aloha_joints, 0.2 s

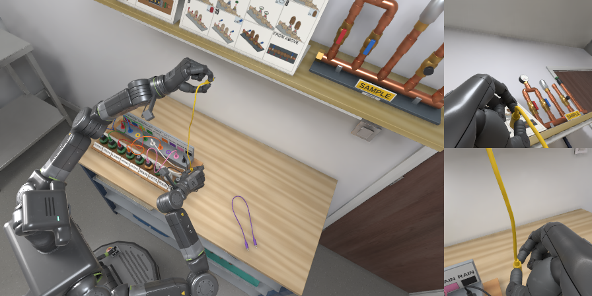R joints 83 31 -58 116 36 -79 103, 563 -22 1079, 38 62 -68, 92 -33 21, 1, tips 18 34 106, 19 57 108, 6 43 71, -10 40 64, -21 40 57. L joints 124 14 -62 58 51 -21 37, 632 -23 1526, 78 -59 -18, -14 11 -98, 1, tips 18 -34 106, 19 -55 108, 7 -45 62, -10 -43 56, -22 -42 51. Torso joints 221. Base. Camera 236 -435 2035, 43 36 -83, 75 -65 10
[2.165, 0.245, -1.079, 1.016, 0.893, -0.367, 0.651, 0.01, 0.018, -0.034, 0.106, 0.019, -0.055, 0.108, 0.007, -0.045, 0.062, -0.010, -0.043, 0.056, -0.022, -0.042, 0.051, 1.457, 0.549, -1.008, 2.021, 0.621, -1.386, 1.801, 0.01, 0.018, 0.034, 0.106, 0.019, 0.057, 0.108, 0.006, 0.043, 0.071, -0.010, 0.040, 0.064, -0.021, 0.040, 0.057, 0.221, 0.000, 0.000, 0.000]

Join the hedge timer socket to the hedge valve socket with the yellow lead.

[2.167, 0.256, -1.069, 1.040, 0.878, -0.382, 0.666, 0.00, 0.019, -0.040, 0.104, 0.020, -0.050, 0.105, 0.007, -0.045, 0.063, -0.010, -0.043, 0.056, -0.022, -0.042, 0.051, 1.461, 0.547, -1.008, 2.036, 0.619, -1.400, 1.809, 0.00, 0.019, 0.046, 0.100, 0.022, 0.044, 0.101, 0.006, 0.043, 0.068, -0.010, 0.040, 0.061, -0.021, 0.040, 0.055, 0.221, -0.022, 0.003, 0.058]
